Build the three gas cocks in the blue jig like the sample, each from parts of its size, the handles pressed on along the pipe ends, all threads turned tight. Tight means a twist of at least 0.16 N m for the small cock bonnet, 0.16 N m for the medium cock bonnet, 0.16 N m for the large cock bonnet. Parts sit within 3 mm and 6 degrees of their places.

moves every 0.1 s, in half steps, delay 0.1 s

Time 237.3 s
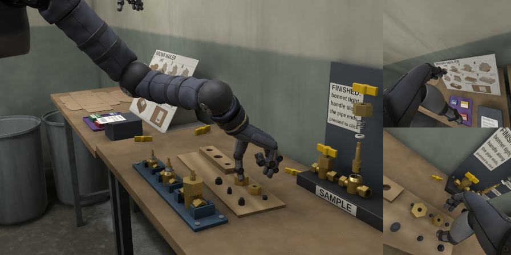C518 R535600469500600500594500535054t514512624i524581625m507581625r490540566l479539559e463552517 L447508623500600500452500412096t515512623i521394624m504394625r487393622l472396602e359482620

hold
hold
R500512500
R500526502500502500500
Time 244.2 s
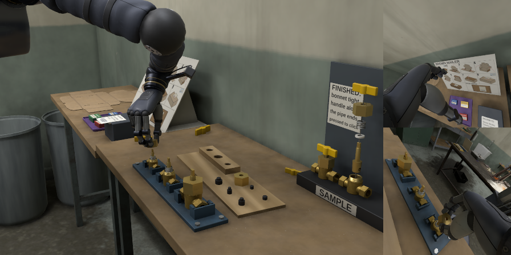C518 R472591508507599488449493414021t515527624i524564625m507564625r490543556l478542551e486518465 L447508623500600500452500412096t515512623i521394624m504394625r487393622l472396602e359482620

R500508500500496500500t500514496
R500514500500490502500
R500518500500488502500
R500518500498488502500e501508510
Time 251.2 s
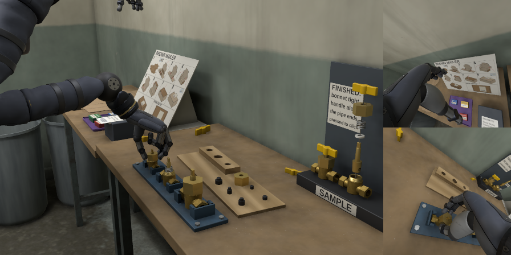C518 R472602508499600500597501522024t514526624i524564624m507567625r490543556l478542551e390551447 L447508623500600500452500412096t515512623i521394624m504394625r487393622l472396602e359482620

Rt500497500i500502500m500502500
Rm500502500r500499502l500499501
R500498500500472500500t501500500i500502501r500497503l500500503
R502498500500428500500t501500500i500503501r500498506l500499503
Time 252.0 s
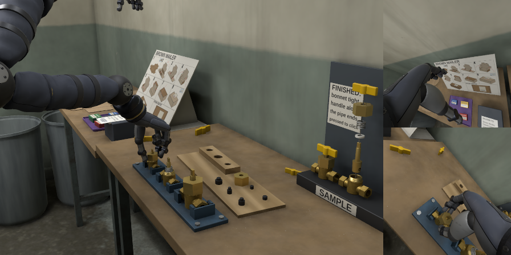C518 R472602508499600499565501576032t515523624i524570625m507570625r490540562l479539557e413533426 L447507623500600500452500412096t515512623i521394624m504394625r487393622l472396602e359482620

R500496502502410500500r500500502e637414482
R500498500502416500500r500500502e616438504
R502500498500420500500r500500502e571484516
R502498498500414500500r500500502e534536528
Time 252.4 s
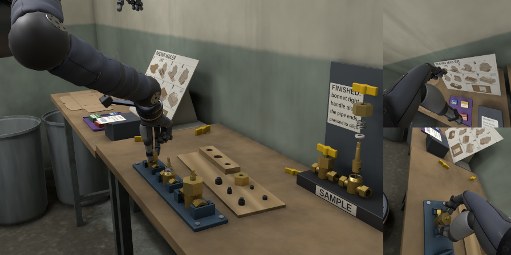C518 R472601508500600499510501599032t515523624i524570625m507570625r490540564l478539559e441516422 L447508623500600500452500412096t515512623i521394624m504394625r487393622l472396602e359482620

R498498500502404500500e524566541
R496498502502396502500e553548547
R498500502500392502500
R502500502498392500500
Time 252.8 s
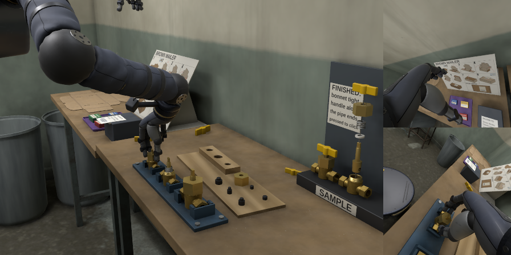C518 R472601508500600501437500578032t515523624i524570625m507570625r490540566l478539559e449525430 L447508623500600500452500412096t515512623i521394624m504394625r487393622l472396602e359482620

R502500500498392500500
R500500498500394500500e596470571
R500500498500394500500
R500498498500394500500
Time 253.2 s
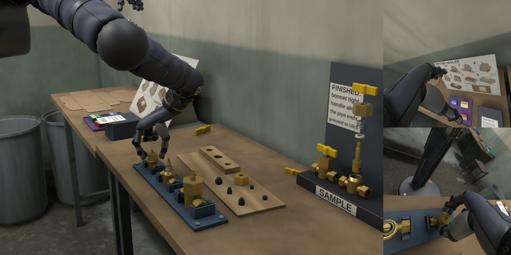C518 R472601508500600500402500518032t515523624i524570625m507570625r490540566l478539559e471520444 L447508623500600500452500412096t515512623i521394624m504394625r487393622l472396602e359482620

R500498500500394500500
R498500500500394500500
R498500500500394500500e516520543
R498500500500414500500
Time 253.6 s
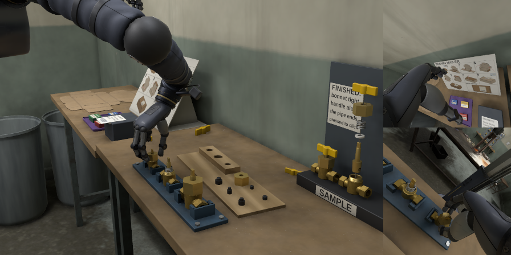C518 R472601508500600500426500433032t515523624i524570625m507570625r490540566l478539559e479522457 L447508623500600500452500412096t515512623i521394624m504394625r487393622l472396602e359482620

R500500500498458500500e509502518
R498500500498490500500
hold
hold
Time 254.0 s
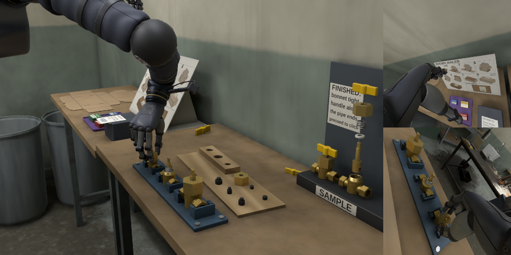C518 R472601508500600500457500410032t515523624i524570625m507570625r490540566l478539559e482523461 L447508623500600500452500412096t515512623i521394624m504394625r487393622l472396602e359482620

Re496504496
Re486518493
Re477528489
Re473534489
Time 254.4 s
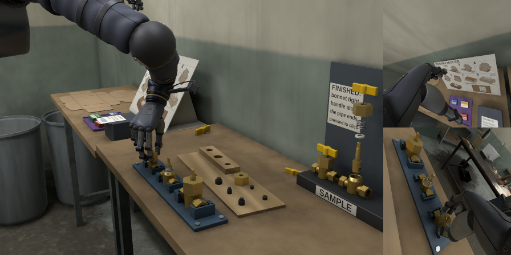C518 R472601508500600500457500410032t515523624i524570625m507570625r490540566l478539559e480525460 L447508623500600500452500412096t515512623i521394624m504394625r487393622l472396602e359482620

hold
Re492510496
hold
hold
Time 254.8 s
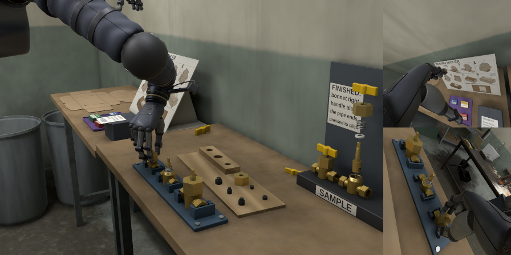C518 R472601508500600500457500410032t515523624i524570625m507570625r490540566l478539559e477529459 L447508623500600500452500412096t515512623i521394624m504394625r487393622l472396602e359482620

Rt500503500i500496500m500497500
Rt500504500i500495500m500495500
Rt500504500i500495500
Rt500504500i500495500m500495500
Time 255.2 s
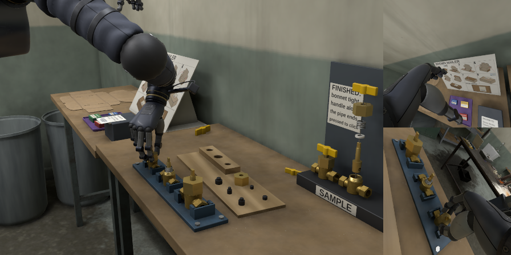C518 R472601508500600500457500410026t515526624i524566625m507567625r490540566l478539559e476530459 L447508623500600500452500412096t515512623i521394624m504394625r487393622l472396602e359482620

Rt501500500i499499500m499500500
Rt501507499i499496499m500497499r500500499
Rt501516495i498493497m500493497r500500497l501500497
Rt502521493i499490496m500490496
R500500500500504500500t502520494i499490497r500500497
R500500500500538500500t502520494i499489497m499490496r500500497l501500498e501490490
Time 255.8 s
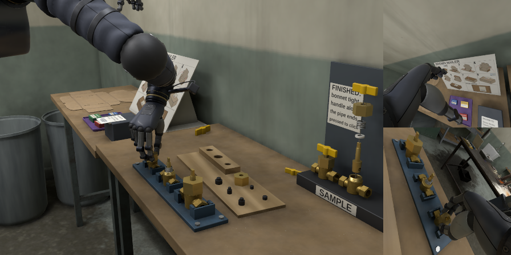C518 R472601508500600500457500410022t515528624i524565625m507565625r490540563l479539557e476530459 L447508623500600500452500412096t515512623i521394624m504394625r487393622l472396602e359482620

R498500500500578500500l500500498
R498500500500598500500r500500497l500500498
R498500500502602500500l500500498e469494454
R500500500502602500500r500501497l500501498
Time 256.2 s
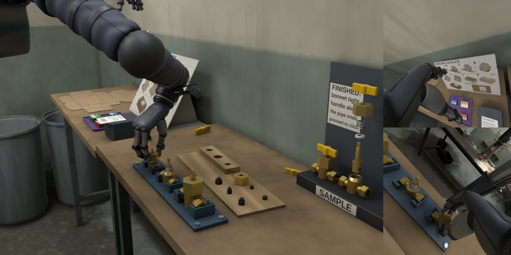C518 R472601508500600500420500440022t515528624i524564625m506565625r490540560l479540555e475528455 L447508623500600500452500412096t515512623i521394624m504394625r487393622l472396602e359482620

R500500500500602500500
R498500500500602500500
R498500500500602500500r500501498l500501498e415524445
R498500500500602500500
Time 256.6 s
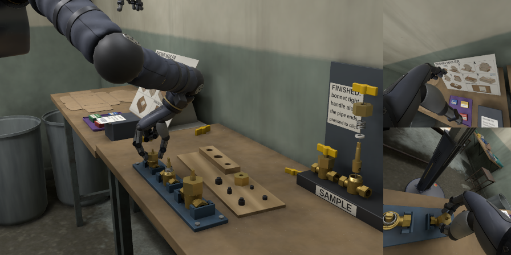C518 R472601508500600500401500514022t515528624i524564625m506565625r490541558l479540553e464528443 L447508623500600500452500412096t515512623i521394624m504394625r487393622l472396602e359482620

R498500500500602498500
R500500500500600498500r499502499l500501500
R500500500500600500500
R500500500500602500500
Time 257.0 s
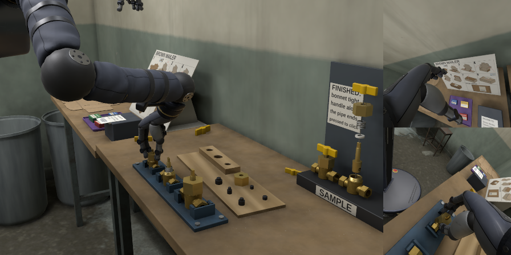C518 R472601508500600500432500573021t514528624i524564625m506565625r490542556l478541551e442534432 L447508623500600500452500412096t515512623i521394624m504394625r487393622l472396602e359482620

R500500500500602498500e374528497
R498500500498600498500
R498500500498602498500
R500500500500602498500
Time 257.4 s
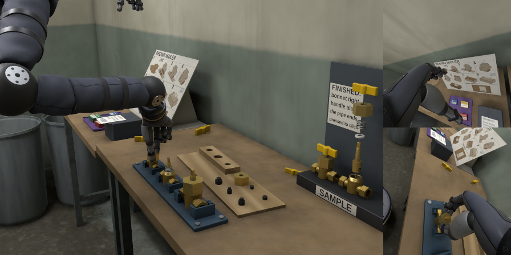C518 R472601508499600500512500599021t515528624i524564625m506565625r490543556l478542551e416540430 L447508623500600500452500412096t515512623i521394624m504394625r487393622l472396602e359482620

R500502500500602498500e376552583
R498502502498602500500e402540584
R498500502498596500500e428532580
R500500500500562500500e459522554
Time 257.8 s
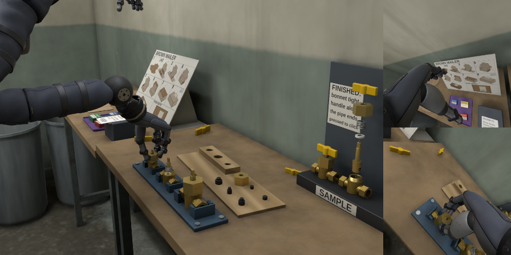C518 R472601508500600500572500570021t515528624i524564625m506565625r490543556l478542551e390549445 L447508623500600500452500412096t515512623i521394624m504394625r487393622l472396602e359482620

R500500500500524500500
hold
hold
Rt502516495i498491497m500492497
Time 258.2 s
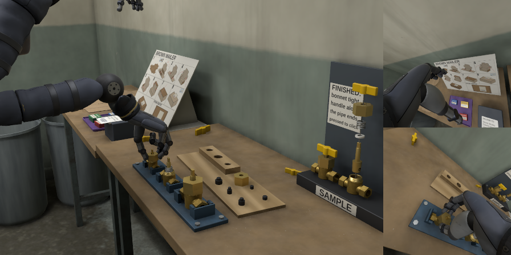C518 R472601508500600500592500538021t515528624i524564625m506565625r490543556l478542551e384552452 L447508623500600500452500412096t515512623i521394624m504394625r487393622l472396602e359482620

Rt501506499i499497499m500497499
Rt500499500i500501500m500501500
Rt500498500i500502500m500502500
Rt500497500i500503500m500503500
Rt500497500i500503500m500503500
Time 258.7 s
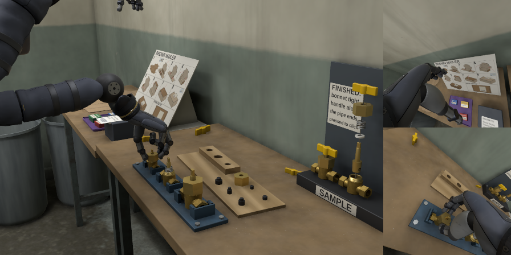C518 R472601508500600500592500538026t515526624i524567625m506567625r490543556l478542551e384552452 L447508623500600500452500412096t515512623i521394624m504394625r487393622l472396602e359482620

hold
Ri500502500r500499502l500499501
R500500502500496500500m500501500r500498506l501498505e507494488
R500500500500472500500r500499504l500499503e546468433
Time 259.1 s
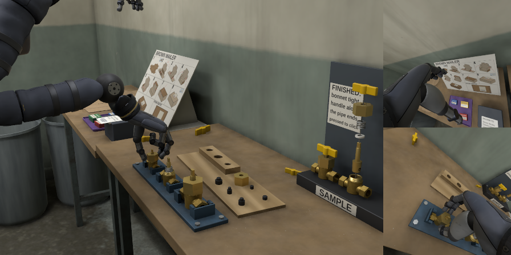C518 R472601508500600500592500539031t515524624i524570625m506570625r490542557l478542552e384552452 L447508623500600500452500412096t515512623i521394624m504394625r487393622l472396602e359482620

R500500500500444500500r501497504l501498505
R500500498500426500500r500498504l500500503
R500500498500414500500i499501500e625418399
R498502498500406502500r500500502l500500502e624426431
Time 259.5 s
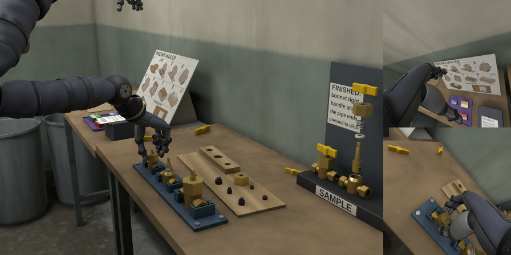C518 R472601507500600499567501574032t515524624i524570625m506570625r490539563l478540557e401542434 L447508623500600500452500412096t515512623i521394624m504394625r487393622l472396602e359482620

R500500502502402502500r500500502e643418450
R500498502502400500500r500501502e657414469
R502498500500398500500e614464502
R502500500500398502500l501499501e562530533
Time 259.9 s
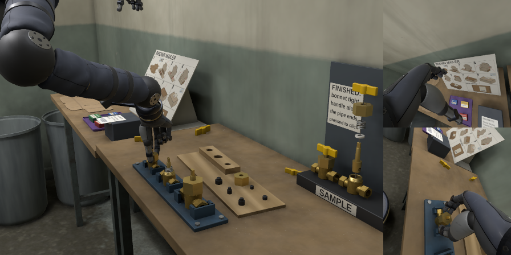C518 R472602507501600499499501600032t515523624i523571625m506571625r490540566l478540559e431524423 L447508623500600500452500412096t515512623i521394624m504394625r487393622l472396602e359482620

R500496502502398502500e562536541
R498496502502398502500
R500498502500398502500
R502500500500398500500
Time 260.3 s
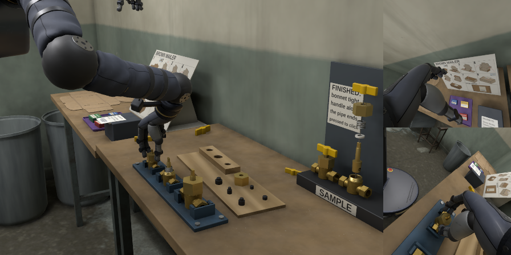C518 R472601507500600500430500571032t515523624i523571625m506571625r490540566l479539560e447528430 L447508623500600500452500412096t515512623i521394624m504394625r487393622l472396602e359482620

R502500500500400500500
R500500500500400500500
R498498500500400500500e582474566
R498498500498400500500
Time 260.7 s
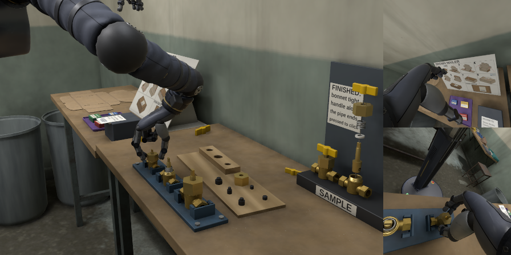C518 R472601508500600500400500503032t515523624i523571625m506571625r490540566l479539560e468523443 L447508623500600500452500412096t515512623i521394624m504394625r487393622l472396602e359482620

R500498498498400500500
R500500498500400502500
R498500500500400502500
R498500502500400500500e524504543
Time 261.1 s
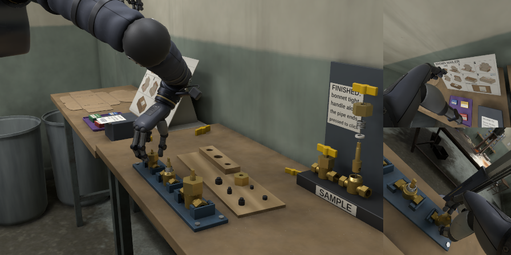C518 R472601507500600500420500440032t515523624i523571625m506571625r490540566l479539560e478522455 L447508623500600500452500412096t515512623i521394624m504394625r487393622l472396602e359482620

R498500502500400500500e530488538
R500500500500410500500e524484531
R498500498498448500500
R498500498500484500500
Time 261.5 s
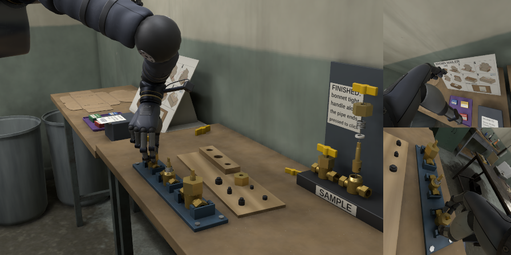C518 R472601508500600500486500401032t515523624i523571625m506571625r490540566l479539560e484521463 L447508623500600500452500412096t515512623i521394624m504394625r487393622l472396602e359482620

hold
hold
Rt500504500i500495500m500495500
hold
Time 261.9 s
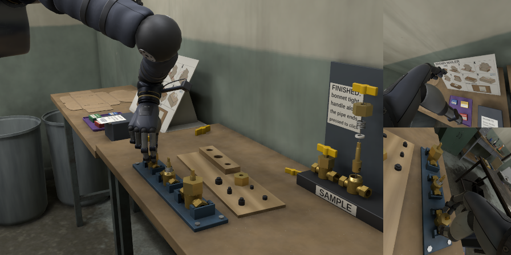C518 R472601507500600500488500401032t515523624i523571625m506570625r490540566l479539560e484521464 L447508623500600500452500412096t515512623i521394624m504394625r487393622l472396602e359482620

Rt500504500i500495500m500495500
Rt500499500i500495500m500495500
Ri500495500m500501500
Rt500505499i500498499m500498499
Rt501515497i500497499m500496498r500500498l500501498
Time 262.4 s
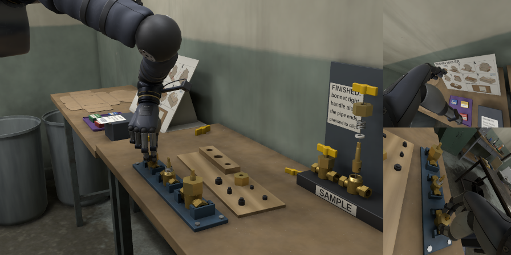C518 R472601507500600500488500401025t515524624i524564626m506565626r490540566l479539560e484521464 L447508623500600500452500412096t515512623i521394624m504394625r487393622l472396602e359482620

Rt502522494i499493498m499491497r500500497l501500497
Rt502522493i499491497m499490496l501500497
Ri498489497m499489496r500500497l501500497e492512494
Rt502520494r500500497e481526489
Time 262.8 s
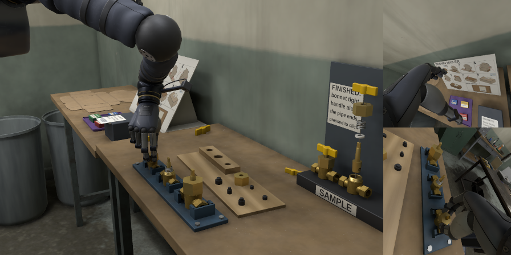C518 R472601508500600500488500401022t515528624i524565626m506565625r490540564l479539557e484521464 L447508623500600500452500412096t515512623i521394624m504394625r487393622l472396602e359482620

Rm500489496l500500498e475532485
Rr500500497l500500498e471536486
Re469538488
R498500500500502500500r500501497l500501498e469536490
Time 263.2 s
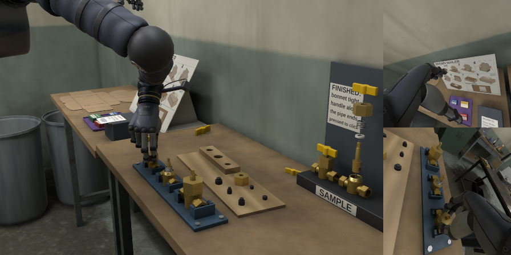C518 R472601507500600500488500401022t515528624i523565626m506565625r490540560l479539554e479527460 L447508623500600500452500412096t515512623i521394624m504394625r487393622l472396602e359482620

R498500500500534500500e492508494
R500500500500578500500e522466501
R500500500500600500500t502519494i499490497m500490496r500501498l500501499e536436496
R500500500500606500500t502520494
